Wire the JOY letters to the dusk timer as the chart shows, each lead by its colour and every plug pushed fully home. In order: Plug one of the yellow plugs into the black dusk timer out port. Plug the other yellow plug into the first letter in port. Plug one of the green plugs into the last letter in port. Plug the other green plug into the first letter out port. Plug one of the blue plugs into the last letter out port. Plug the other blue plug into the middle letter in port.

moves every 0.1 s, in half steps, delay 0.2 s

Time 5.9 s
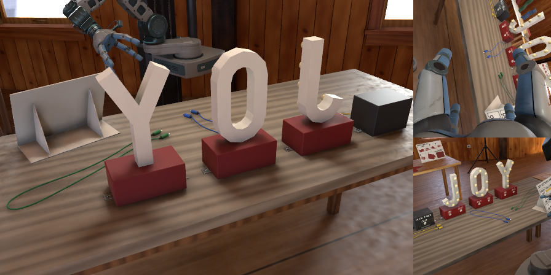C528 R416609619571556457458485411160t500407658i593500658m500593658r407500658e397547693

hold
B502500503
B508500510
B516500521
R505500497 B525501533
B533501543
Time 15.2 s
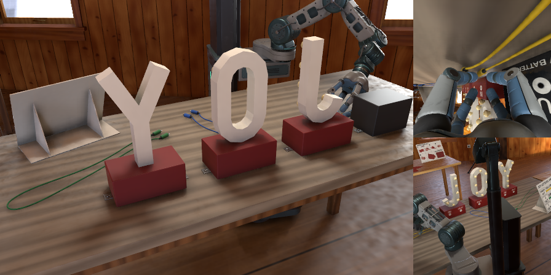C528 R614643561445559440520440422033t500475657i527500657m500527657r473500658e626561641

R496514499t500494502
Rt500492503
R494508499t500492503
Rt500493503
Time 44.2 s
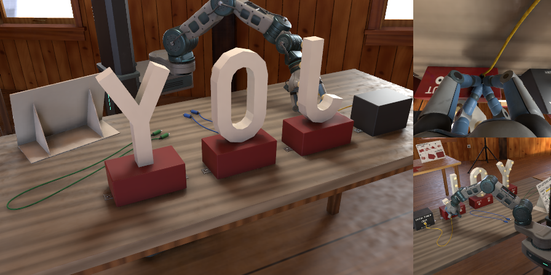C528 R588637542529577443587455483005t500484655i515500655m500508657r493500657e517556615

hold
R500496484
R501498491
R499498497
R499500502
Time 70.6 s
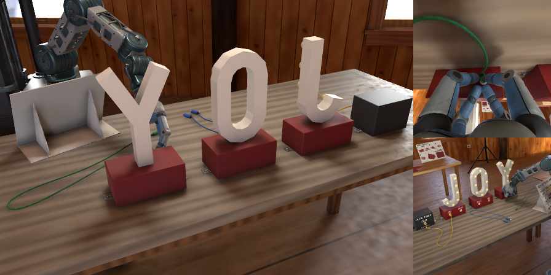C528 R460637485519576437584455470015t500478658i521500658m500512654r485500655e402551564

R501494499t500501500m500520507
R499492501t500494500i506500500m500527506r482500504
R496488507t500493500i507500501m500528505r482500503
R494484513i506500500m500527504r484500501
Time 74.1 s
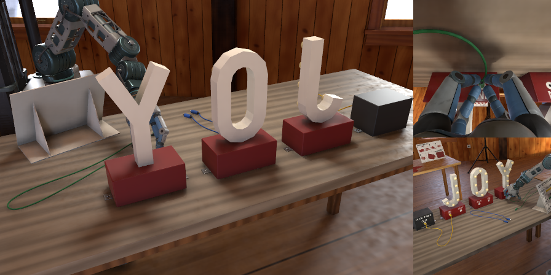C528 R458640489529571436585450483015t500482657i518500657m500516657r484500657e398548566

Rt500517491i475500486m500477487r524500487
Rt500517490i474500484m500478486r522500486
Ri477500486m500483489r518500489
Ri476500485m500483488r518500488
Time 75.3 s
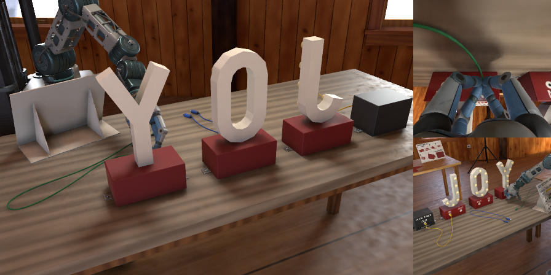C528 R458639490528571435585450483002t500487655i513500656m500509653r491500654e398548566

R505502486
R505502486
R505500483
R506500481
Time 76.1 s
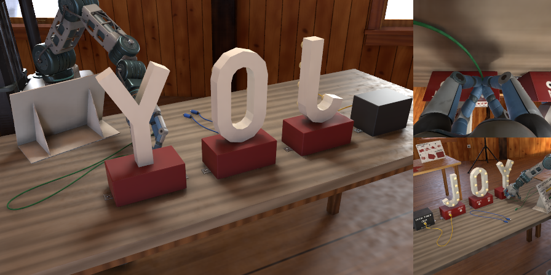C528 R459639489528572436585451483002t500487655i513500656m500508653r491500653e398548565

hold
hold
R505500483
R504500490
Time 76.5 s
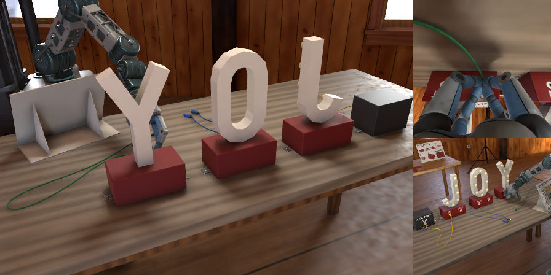C528 R459639489528572437586451482003t500487656i513500656m500508653r491500653e398548565

R501500496
R499500501
R499500501
R503500500
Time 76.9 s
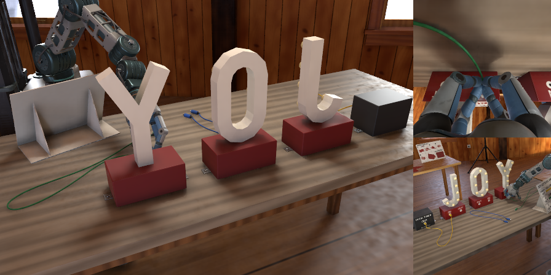C528 R458639489528571436585450483003t500487655i513500656m500509653r491500654e398548566

R505500494e496508496
R505500488t500513493i479500487m500484490r517500489
R505498488t500509495i485500491m500490494r511500493
Rt500500499i497500498m500502501r499500500
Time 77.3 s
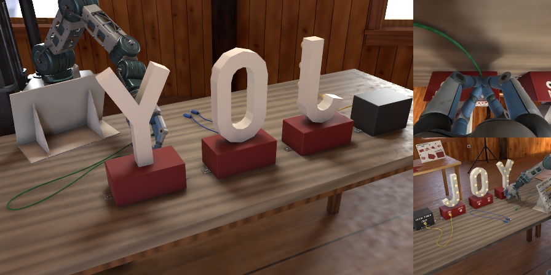C528 R458639489528571436585450482002t500487655i512500656m500508653r491500654e398548566

Rt500494502i506500502m500510504r490500504
R502500491t500494502i507500502m500510504r490500504
R500500492t500495502i506500502
R499502499i504500501
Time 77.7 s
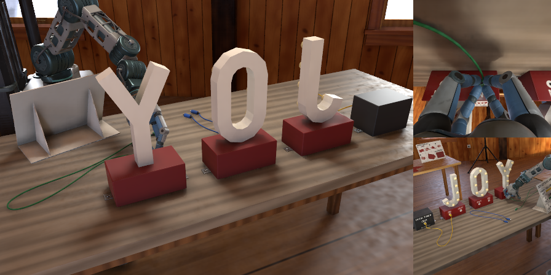C528 R459639488528571436585450483013t500482657i517500657m500514655r485500656e397549565

R499500504t500499500i501500500
R499500507t500501499
hold
R499498504
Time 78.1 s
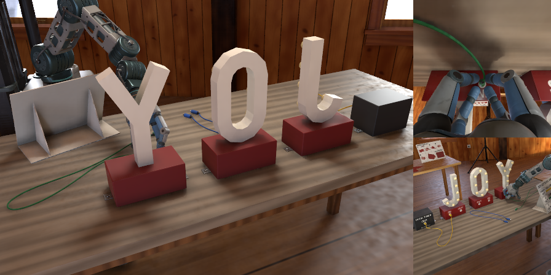C528 R459639488529571436585450483021t500479658i521500658m500519657r480500658e397549565

R497498506i499500500
R496496510t500494500i505500500m500507500r494500500
R494492516t500493500i507500500m500508500r493500500
R491486522
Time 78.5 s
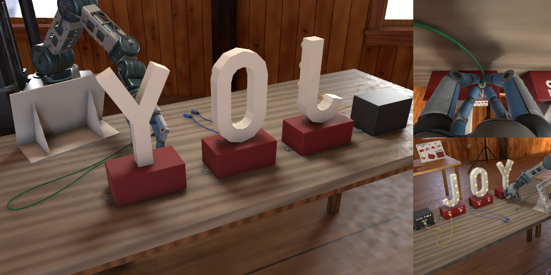C528 R459639489529571436585450483020t500480657i521500658m500519657r480500658e397548566

R489476525
R489466528
R487456526
R490452526
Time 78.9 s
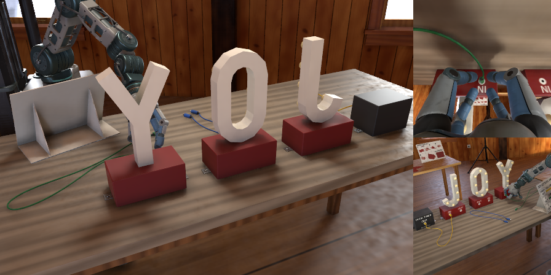C528 R456635494529571436585450483035t500473657i527500658m500527657r473500658e394545569

R491458522
R494468516
R496482507
hold
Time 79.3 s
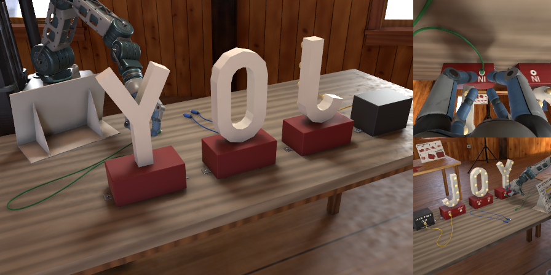C528 R454626499529571436585450483035t500473657i527500658m500527657r473500658e389540574

hold
hold
hold
R506500503503488500500
R513500506507476498500
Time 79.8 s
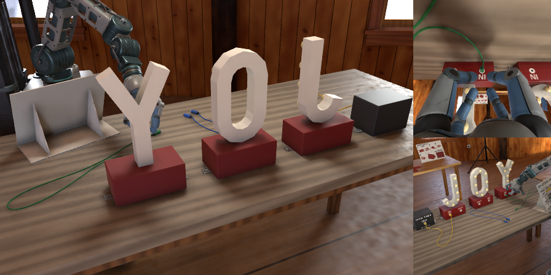C528 R454625500529571436585450483035t500473657i527500658m500527657r473500658e387539575

R516500509508464497500
R519500515511454497500
R520500523512442495500
R516500530512436492500
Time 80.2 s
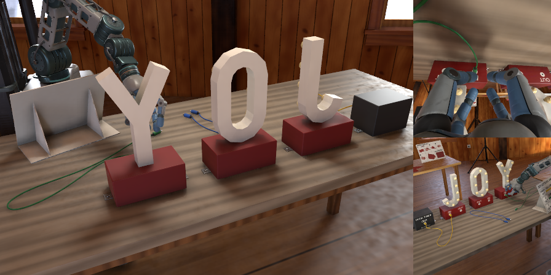C528 R457625501541573445586450497035t500473657i527500658m500527657r473500658e383538573

R509502538509432492500
R504504544508432494500
R500508548507430495500
R494510551505430497500
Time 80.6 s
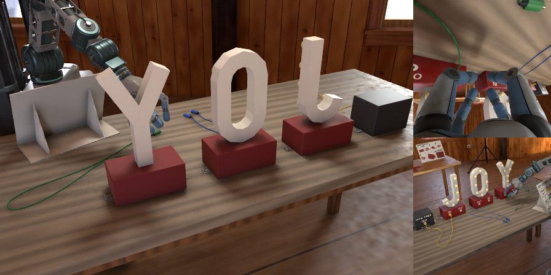C528 R461625508560575470580447527035t500473657i527500658m500527657r473500658e374539565

R490512553503430497500
R487512553500432497500
R483514552497432497500
R483514552494432497500e508542459
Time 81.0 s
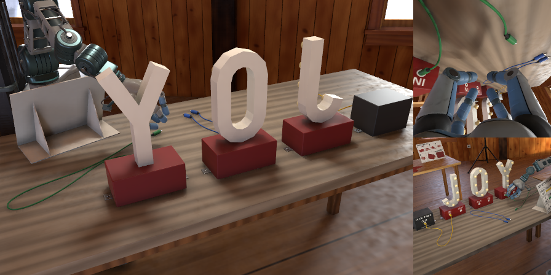C528 R460627521567574508554444563035t500473657i527500658m500527657r473500658e371544556

R482514551491432498500
R483514549490432496500
R485514543490440496500
R488512537493450496500
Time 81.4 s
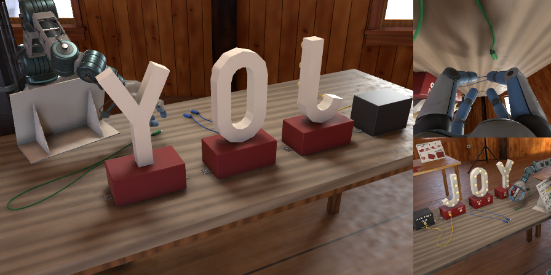C528 R456630532557574535517448584035t500473657i527500658m500527657r473500658e372551548

R490508529494460497500
R492506517496472499500
R496504510499484499500
hold
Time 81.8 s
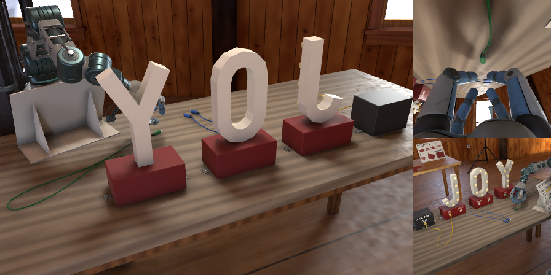C528 R453632539545575548486453587035t500473657i527500658m500527657r473500658e377557544

R500500500500500500500
R501500501
hold
hold
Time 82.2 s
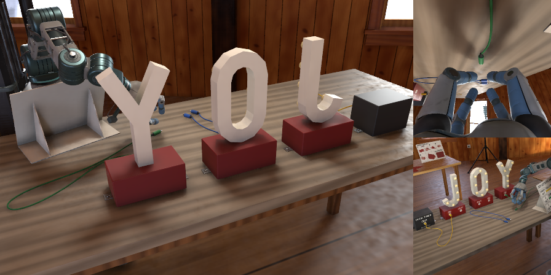C528 R452633540543576549482454587035t500473657i527500658m500527657r473500658e378558543

hold
R500508500503500497500
R500518497504500496500
R500524497507500495500
R500524497505500497500
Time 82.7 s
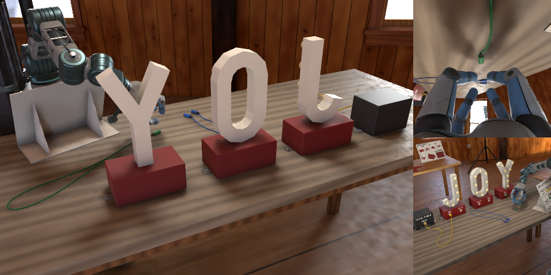C528 R453633540544575550482453586035t500473657i527500658m500527657r473500658e378558543

R501524499504500496500
R501524499
R499524499501500499500
R500524500
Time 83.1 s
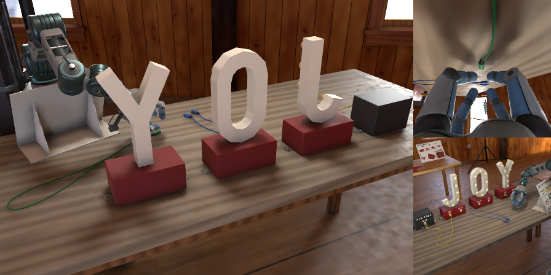C528 R453638540546572553480450585035t500473657i527500658m500527657r473500658e379562540

R500522500
R500518500
R500516500
R500514500
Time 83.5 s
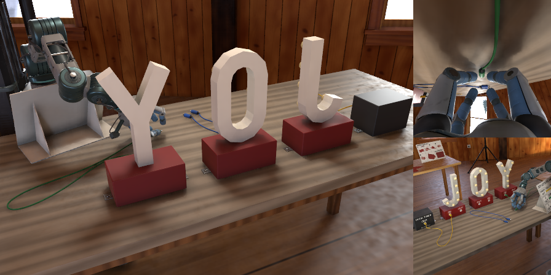C528 R453643540546571553480450584035t500473657i527500658m500527657r473500658e379565539

R499508501
R499506501
hold
Rt500498501
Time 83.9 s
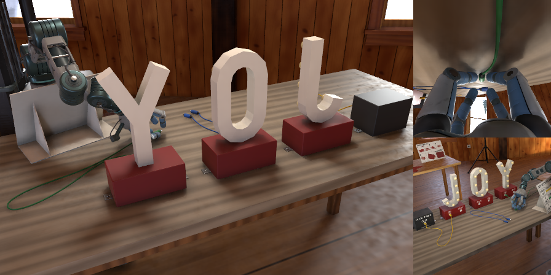C528 R453645540547571553480450584034t500474657i526500657m500527657r473500658e379566539

Ri503500501
Rt500497502i504500501
Rt500502501i498500501m500495500r506500500
Rt500503501i497500501
R501504501t500504501i497500501m500495500r506500500
Rt500504500i496500500m500495500r506500499
Rt500505500i496500500m500495500r506500500
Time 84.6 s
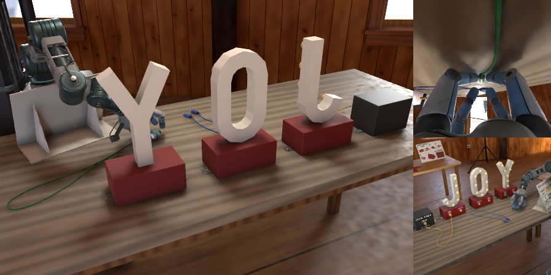C528 R452646540547571553480450584030t500476657i524500657m500525658r476500658e379566539

Rt500499500i501500500m500495500r505500500
Rt500499500m500495500r505500500
Rm500495500r505500500
Rm500495500r505500500
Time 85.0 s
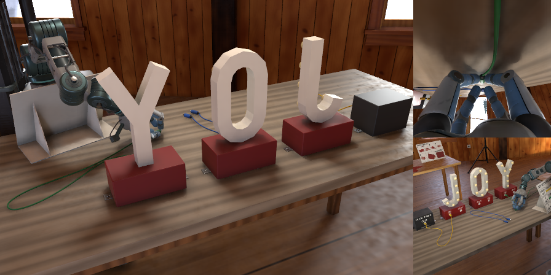C528 R453646540546571553480450584019t500480658i521500658m500519658r483500658e379566539

Rm500495500r505500500
Rm500495500r505500500
Rm500494500r506500500
Rm500493499r505500499
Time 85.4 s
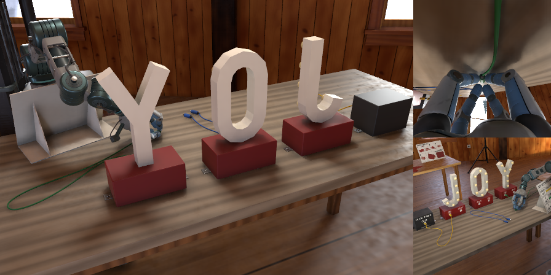C528 R453646540546571553480450584015t500479658i521500657m500514658r488500658e379566539

Rt500506497i492500497m500489494r511500494
Rt500518491i474500486m500472481r528500480
Rt500527483i461500472m500460465r541500464
Rt500522487i467500477m500464471r535500471
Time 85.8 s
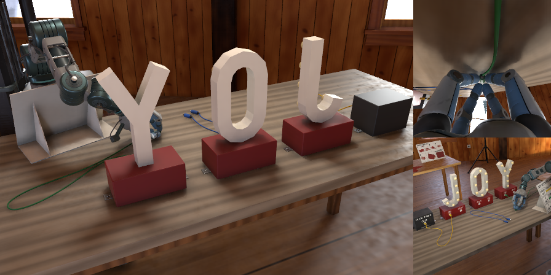C528 R453646540546571553480450584013t500479658i521500657m500511659r490500659e379566539

Rt500515492i475500485m500472480r527500480
Rt500509495i485500491m500478485r521500485
hold
hold
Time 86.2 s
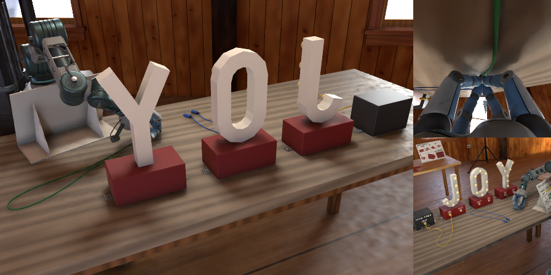C528 R453646540546571553480450584005t500485655i515500655m500510658r493500657e379566539

R500494500
R500484500
R504476496501506501500
R509470492503514503500
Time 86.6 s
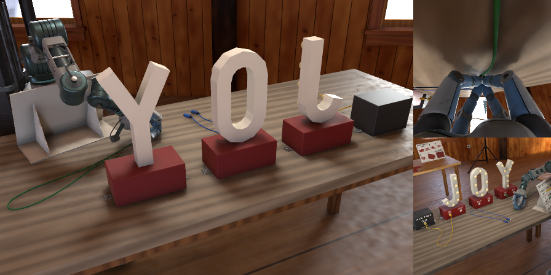C528 R453646540546571553480450584006t500485655i515500655m500510658r493500657e379566539

R520460483503526505500
R528454474506536508500
R538460467508548509500t500511494i482500490m500475484r524500484
R543474461508556509500t500514492i478500486m500471479r528500479
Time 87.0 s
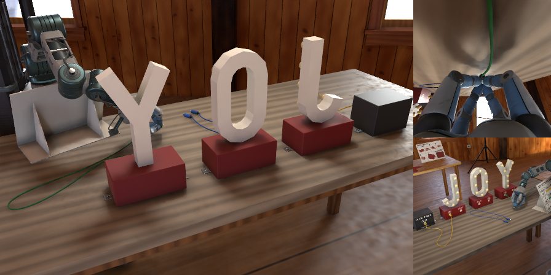C528 R455639538550571549490448585006t500485655i515500655m500510658r493500657e379562541

R543480461507558507500t500517490i474500482m500467475r532500475e496470529
R543482461506558505500t500520488i470500479m500464471r536500471e499472531
R543480458504560504500t500523485i466500474m500460466r539500466e503468535
R546480461503560503500t500525483i463500471m500457462r541500462
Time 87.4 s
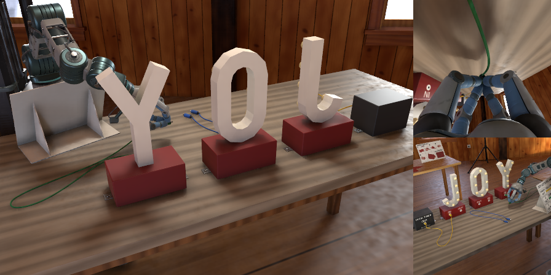C528 R463633531560572535520444581006t500485655i515500655m500510657r493500657e378555546

R539482465503554500500i463500470r541500462
R532486470501546499500
R526488477499536499500
R519492485499526499500
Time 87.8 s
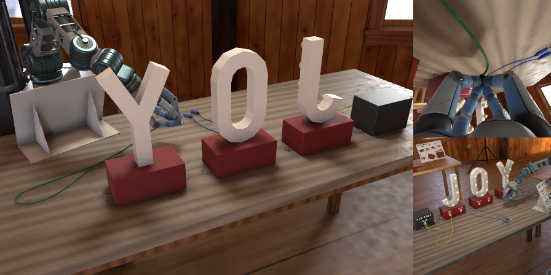C528 R473629521568573508555442560005t500485655i515500655m500509657r494500657e380549553

R509496492499514499500
Rt500521487i469500477m500463469r536500470
Rt500516491i475500484m500469477r529500478
Rt500510495i483500491m500477485r522500486
